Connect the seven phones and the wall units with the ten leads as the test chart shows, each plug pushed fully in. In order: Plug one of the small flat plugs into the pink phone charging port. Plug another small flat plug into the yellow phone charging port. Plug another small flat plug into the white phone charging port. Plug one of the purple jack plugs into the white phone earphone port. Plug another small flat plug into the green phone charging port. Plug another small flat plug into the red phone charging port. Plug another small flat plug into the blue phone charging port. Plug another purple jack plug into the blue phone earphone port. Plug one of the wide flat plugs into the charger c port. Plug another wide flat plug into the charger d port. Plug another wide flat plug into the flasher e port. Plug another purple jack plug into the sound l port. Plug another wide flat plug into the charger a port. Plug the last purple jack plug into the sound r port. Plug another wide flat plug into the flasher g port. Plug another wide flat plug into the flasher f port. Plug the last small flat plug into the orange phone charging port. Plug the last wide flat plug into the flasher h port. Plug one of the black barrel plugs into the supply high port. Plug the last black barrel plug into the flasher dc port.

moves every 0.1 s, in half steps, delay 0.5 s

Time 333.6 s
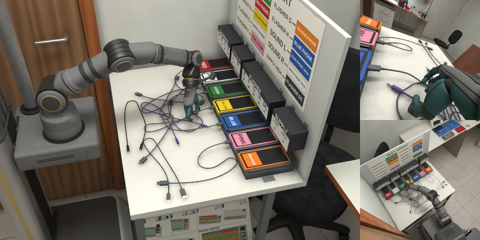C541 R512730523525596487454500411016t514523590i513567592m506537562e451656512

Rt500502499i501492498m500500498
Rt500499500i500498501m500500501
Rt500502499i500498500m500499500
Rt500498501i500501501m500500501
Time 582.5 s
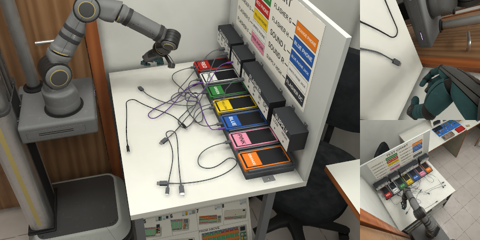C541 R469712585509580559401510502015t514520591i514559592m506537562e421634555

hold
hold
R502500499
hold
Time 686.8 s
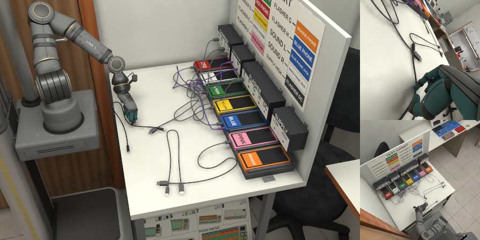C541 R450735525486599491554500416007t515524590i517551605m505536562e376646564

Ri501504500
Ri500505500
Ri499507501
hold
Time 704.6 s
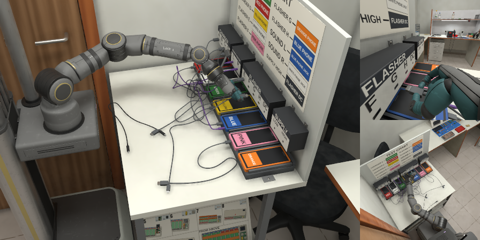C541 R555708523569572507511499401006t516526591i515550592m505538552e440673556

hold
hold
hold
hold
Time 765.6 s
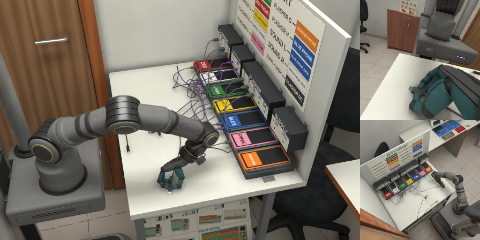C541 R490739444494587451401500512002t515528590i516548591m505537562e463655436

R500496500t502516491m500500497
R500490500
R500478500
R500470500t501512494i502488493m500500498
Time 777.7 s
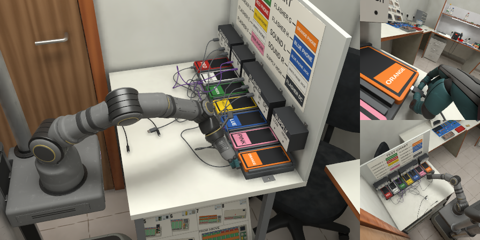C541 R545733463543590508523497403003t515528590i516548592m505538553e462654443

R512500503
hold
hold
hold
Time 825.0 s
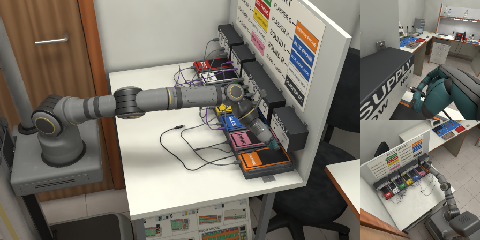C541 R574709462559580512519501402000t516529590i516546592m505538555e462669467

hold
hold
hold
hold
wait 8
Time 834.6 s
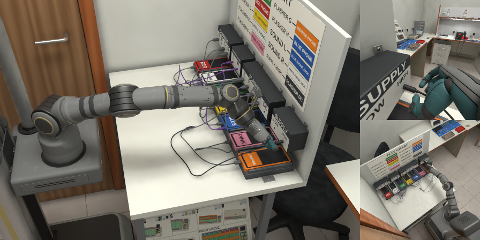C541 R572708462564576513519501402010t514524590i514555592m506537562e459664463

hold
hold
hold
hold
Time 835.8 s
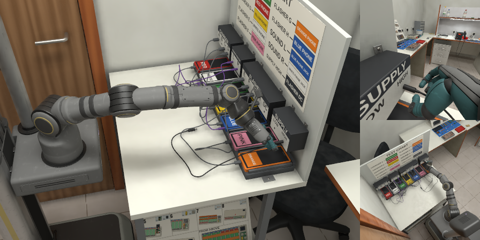C541 R572708462564576513519501402010t514524590i514555592m506537562e459664463

hold
hold
hold
hold
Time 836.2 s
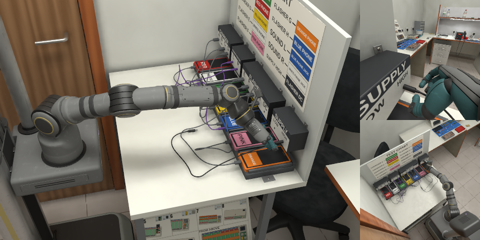C541 R572708462564576513519501402010t514524590i514555592m506537562e459664463

hold
hold
hold
hold
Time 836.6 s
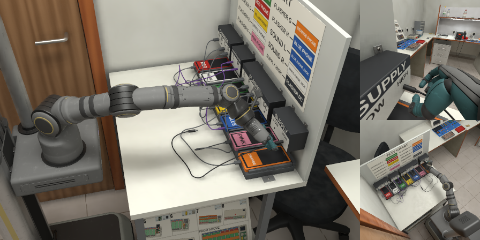C541 R572708462564576513519501402010t514524590i514555592m506537562e459664463

hold
hold
hold
hold
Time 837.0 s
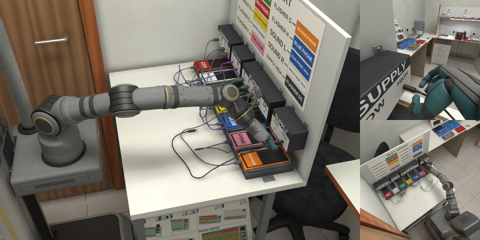C541 R572708462564576513519501402010t514524590i514555592m506537562e459664463

hold
hold
hold
hold
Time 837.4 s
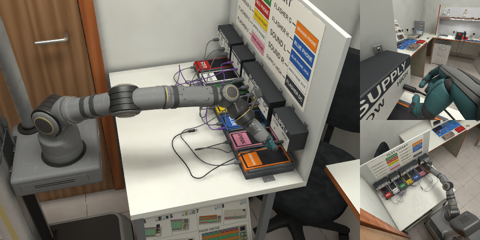C541 R572708462564576513519501402010t514524590i514555592m506537562e459664463

hold
hold
hold
hold
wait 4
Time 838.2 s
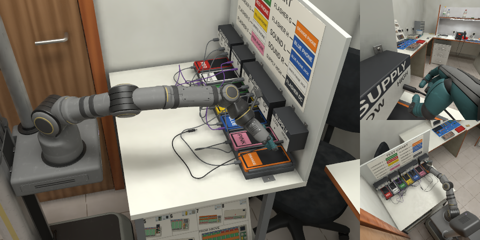C541 R572708462564576513519501402010t514524590i514555592m506537562e459664463

hold
hold
hold
hold
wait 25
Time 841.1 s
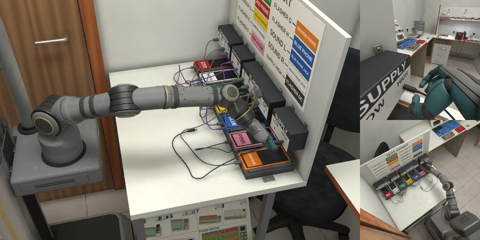C541 R572708462564576513519501402010t514524590i514555592m506537562e459664463

hold
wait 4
R499498498t500499500
R497488499
R495476498
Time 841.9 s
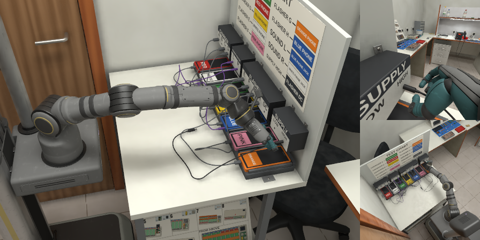C541 R572708462564576513519501402010t514524590i514555592m506537562e459664463

R483462496
R470456496
R452464505499498503500
R435478521
R414492543499498507500
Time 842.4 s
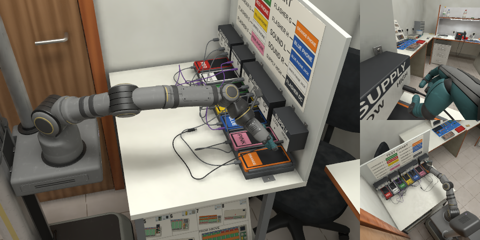C541 R572706462564576513519501402011t514523590i514555592m506537562e459663463

R397500559499498507500
R387506572499498507500e445434500
R388510579499498507500
R390514582499498507500
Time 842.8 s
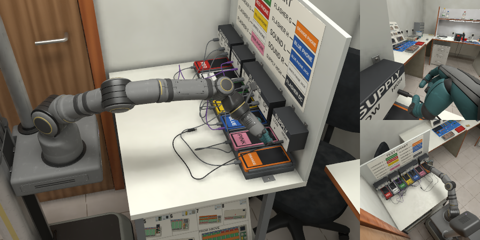C541 R566701462563576513520500402011t514523590i514555592m506537562e456657460

R391518586499498507500
R391522586499498507500
R394528587499498507500
R396534586499498507500
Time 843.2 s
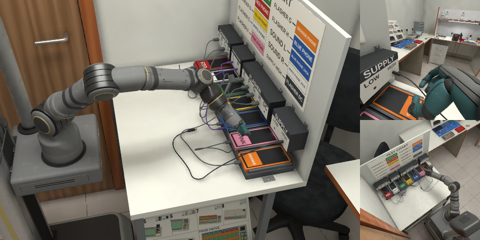C541 R546701475561578514521500402011t514523590i514555592m506537562e444642459

R397540585499498509500e497490528
R401550584499498509500e509502527
R407560581499498507500i500501500
R416578573498498505500
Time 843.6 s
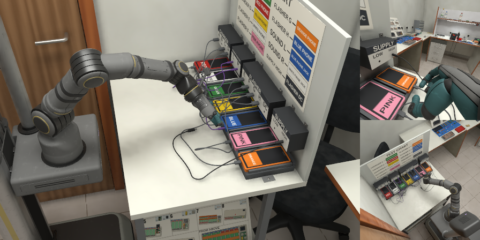C541 R530704488558580514523500403011t514523590i514555592m506537562e439636462

R429588563
R449588544500500504500
R472576525
R487548510
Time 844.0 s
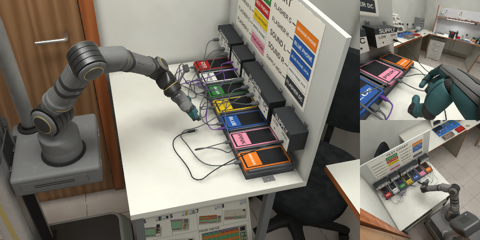C541 R510713504555583514524500403011t514523590i514556592m506537562e438634469

hold
R498506501
hold
hold
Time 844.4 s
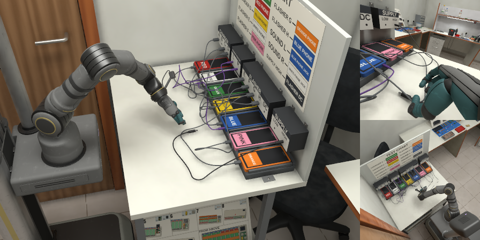C541 R500728513553584513524500403011t514523590i514556592m506537562e446640475

hold
hold
hold
hold
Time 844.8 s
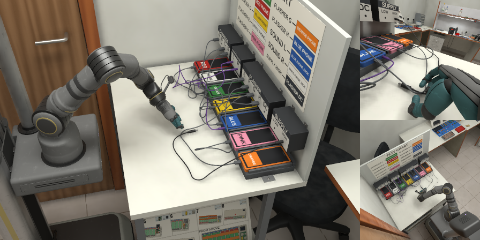C541 R499731514553584513524500403011t514523590i514556592m506537562e447642476

hold
hold
R501500497
hold
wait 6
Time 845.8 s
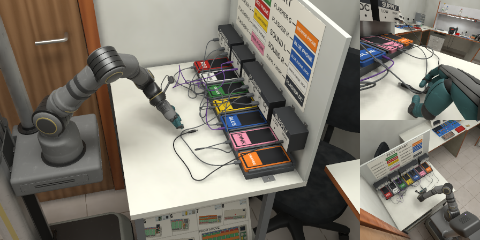C541 R499731514553584513524500403011t514523590i514556592m506537562e447642476

hold
hold
hold
hold
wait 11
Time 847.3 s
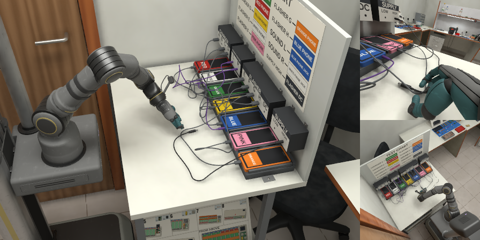C541 R499731514553584513524500403011t514523590i514556592m506537562e447642476

hold
hold
hold
hold
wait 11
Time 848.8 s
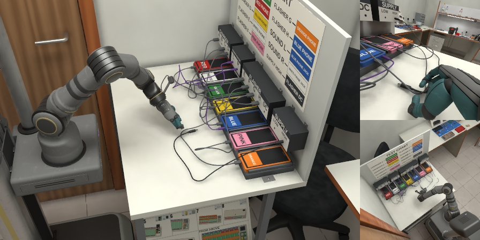C541 R499731514553584513524500403011t514523590i514556592m506537562e447642476

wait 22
R516502487505494502500t500501500i500499499
R531506471513488505500t500503499i500496498m500500499
R542510460517484508500t500502500i500498500m499500500e487490445
R545512459518482507500i500499500e489494444
R546516465t501504499i501496499m500500498e499506457
R545518472t500499500i500499500m500500501
R534522483503498501500t500502499i500497499m501500500
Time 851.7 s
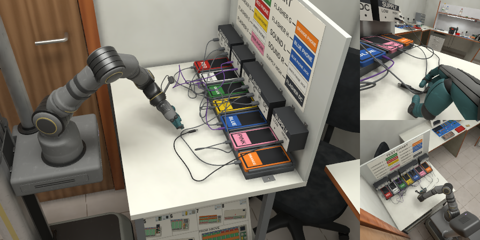C541 R500731513552584514525501403011t514523590i514556592m506537562e447642475

R520522491t500499501i500502501m500500502
R506516504m500500501
R497508512i500502501
R493502518
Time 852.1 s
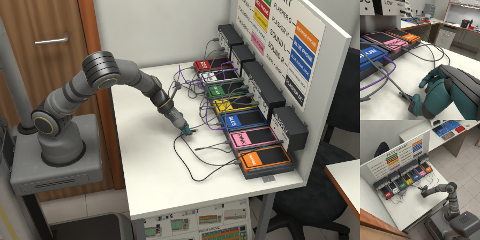C541 R508734507547584527534512407006t515526590i515552591m505537561e446642466

R491502519
R493506518
R495510518
R497510512
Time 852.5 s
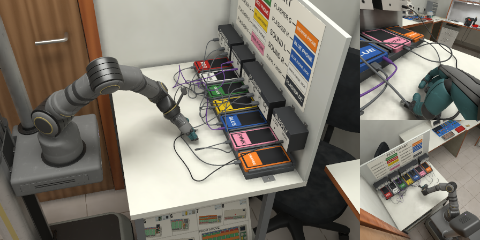C541 R512737505546584528534512407006t515526590i515553591m505537562e448644465

R497510508
R498510505t499499500
Rt498498501
hold
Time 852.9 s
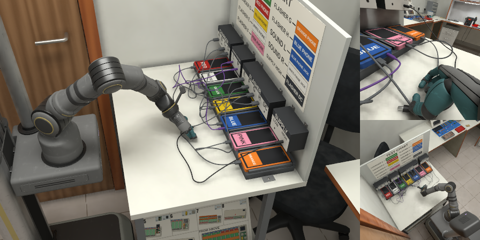C541 R510737509546584528534512407007t515526591i515554592m505536562e449645467

Rt497497502
hold
Rt496494503i499502500
R503498501
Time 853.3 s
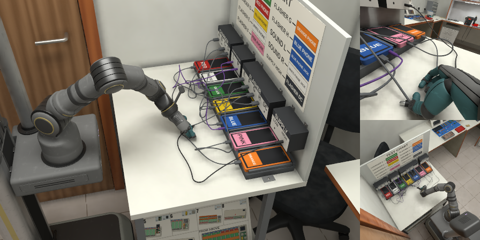C541 R510738510547584529534513407006t516527589i515554592m505536562e450646468

R500486500t495493503
R491472499
R478460499
R471462497t501501499
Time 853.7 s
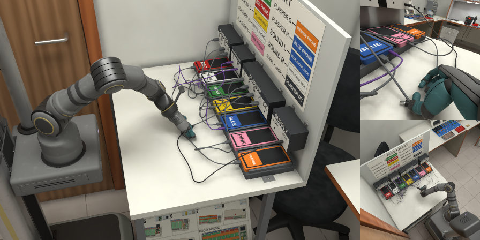C541 R510738510546584529534513407006t516526589i515554592m505536562e450646468

R470474496t503503499
R480486498
R490494498
hold
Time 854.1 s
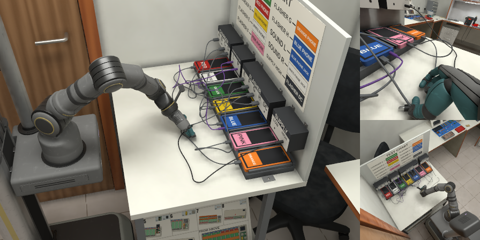C541 R509736510546584529534513407013t512520592i514556592m505536562e449644468

Rt500501499
hold
R501500502498498501500
R506498508497486499500
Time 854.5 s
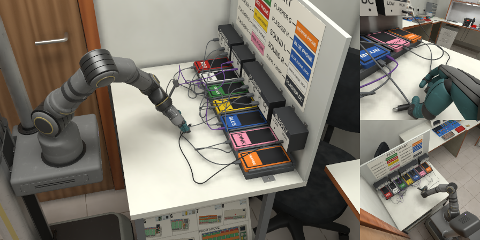C541 R504731510546584528535512407012t514522591i514556592m505536562e444639468

R512496519495472498500e501500493
R516496526494460496500
R517498530494456496500
R518502531493454494500
R520504531493454494500
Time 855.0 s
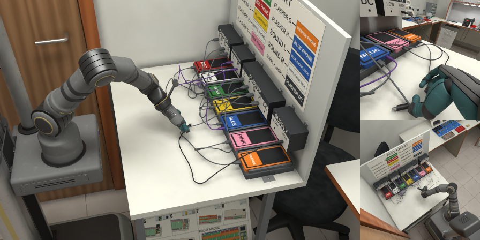C541 R504731510546584528535512407010t514523590i514556592m505536562e444639468

R517510530491454495500
R516514526492456497500
R513520520494460496500
R511526515496466495500
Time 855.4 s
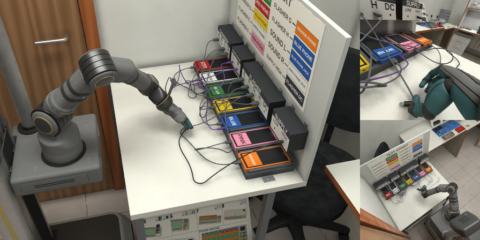C541 R506731515540585535556508417010t514523590i514556592m505536562e444639467

R505528507497478497500e519522488
R503526503
R499520498
R498516494
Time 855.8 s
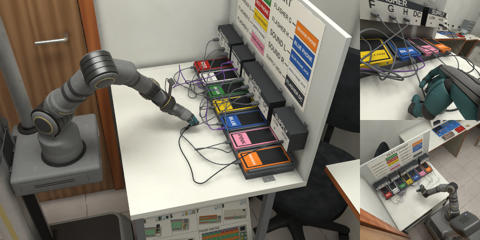C541 R509732520533585540574503433010t514523590i514556592m505536562e444640466

R493510490
R491504484
R490500482
R488500483
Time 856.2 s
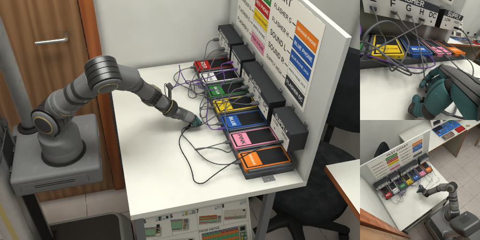C541 R510737522528586543583500445010t514523590i514556592m505536562e447643465

R487502486
R487502486
R491502489
R492504492
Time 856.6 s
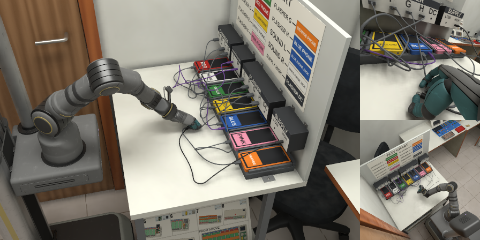C541 R509739520528586543584500445010t514523590i514556592m505536562e448644464

hold
hold
Rt500499501
hold
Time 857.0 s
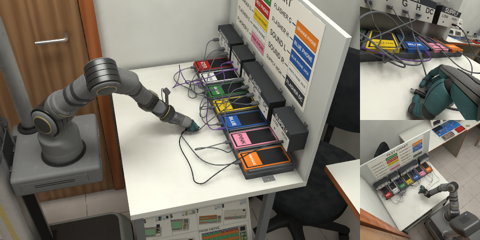C541 R507739518528586543584500445010t514523590i514556592m505536562e446643463

hold
Rt500504500i501495500
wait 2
Rt499503500i500495500
hold
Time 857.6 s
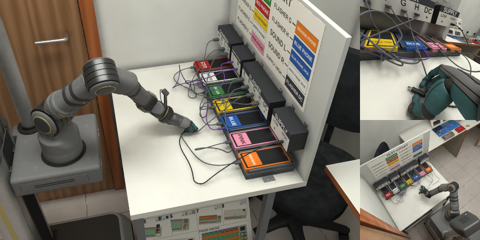C541 R506739517529586543583500445010t515523590i514556591m505536562e446642462

Ri500496500
Rt499502500i500496500
Rt499500499i500498499
Rt500504498i501495498m500500498
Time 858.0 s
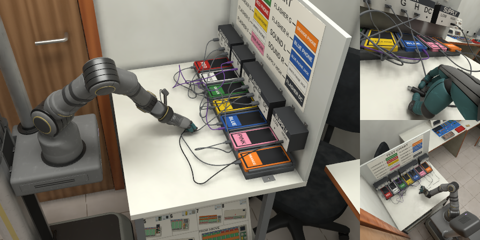C541 R506739517528586543583500445005t516527590i515551591m505536562e446642462

Rt500507497i501493496m500500497
Rt500508497
Ri501493497m500500497
R502498499
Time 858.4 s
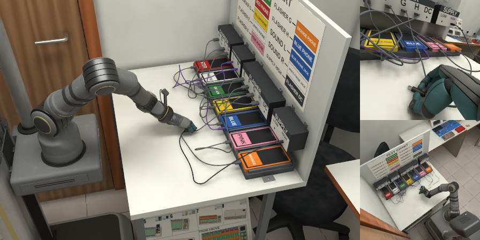C541 R506739517528586543583500445001t515528590i515547592m505536562e446642462

R502492499m500500497
R500484500t500508497
R500476500t500506498i501495497m500500497
R500466500t500504499i501496499
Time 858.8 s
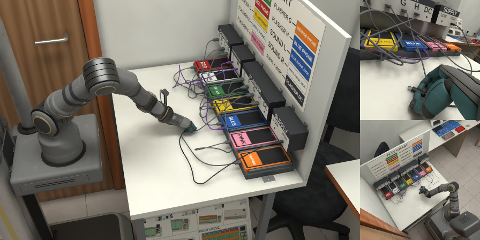C541 R506739517528586543583500445000t515529590i516546591m505537560e446643462

R502458499i501496498
R500462500m500501499
R500476500
hold
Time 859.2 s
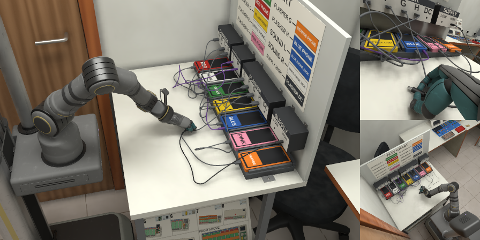C541 R506738517528586543583500445000t515529590i516546592m505537556e444641463

hold
hold
hold
R489496500
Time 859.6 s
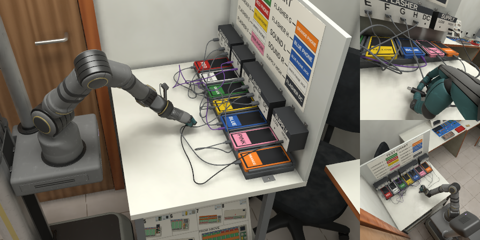C541 R506732517528586543583500445000t514529591i516546592m505537554e440637463

R477490501e484488498
R459484500
R446478497
R442470492
R443462490
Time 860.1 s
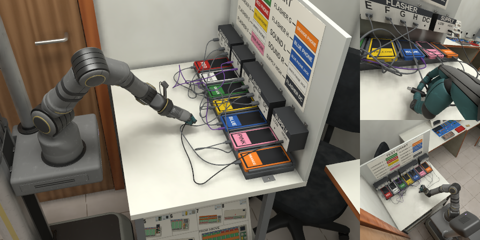C541 R506731517528586543583500445000t514529591i516546592m505538554e439636464

R456456488t501505498i501495498
R469456489t501506497i501495497
R483470492t501507497i501494497m500500499
Rt501504498i500496498
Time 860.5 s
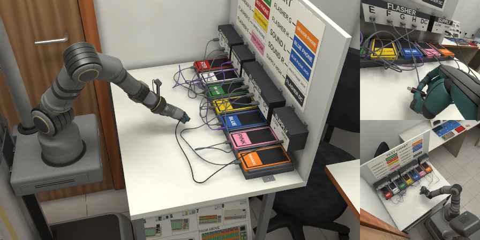C541 R497727517529586543583500445000t514529591i516546592m505538554e432631465

hold
Rm500500501
hold
hold
